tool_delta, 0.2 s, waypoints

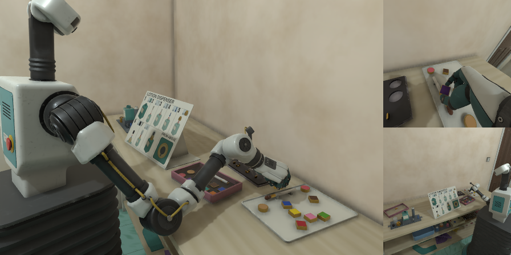R 296 473 861, 25 89 38, 93 -11 -36, 12, tips 16 30 124, 15 69 125, 7 44 64, -10 42 57, -22 41 52. Base. Camera 534, 0 30 95, 100 -1 0

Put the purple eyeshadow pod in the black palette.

R538490518507501481488t500510497i501491498m500501499r500500499l500501499 B500500500
